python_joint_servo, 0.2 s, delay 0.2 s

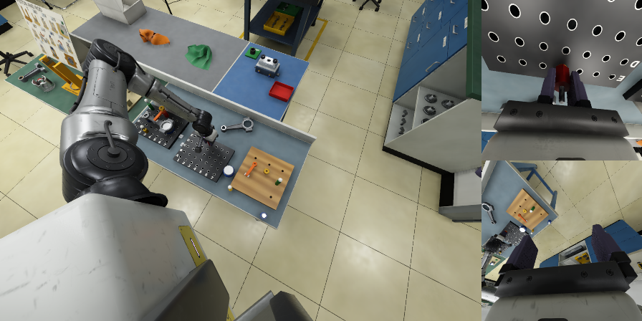R joints 117 29 -98 84 113 -98 55, 555 -146 565, 0 0 -100, 0 -100 0, 94. L joints 46 81 -101 108 57 -43 73, 270 476 37, 0 0 -100, -50 86 0, 23. Torso joints 491. Base. Head 57 69. Camera 190 47 794, 20 30 -93, 84 -54 0
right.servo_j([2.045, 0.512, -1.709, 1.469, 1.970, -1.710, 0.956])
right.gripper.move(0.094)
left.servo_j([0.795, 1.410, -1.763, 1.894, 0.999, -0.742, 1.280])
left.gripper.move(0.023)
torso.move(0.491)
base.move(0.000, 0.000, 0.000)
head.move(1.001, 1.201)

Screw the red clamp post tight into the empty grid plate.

left.servo_j([0.877, 1.406, -1.856, 1.894, 0.999, -0.729, 0.408])
left.gripper.move(0.000)
head.move(0.999, 1.201)
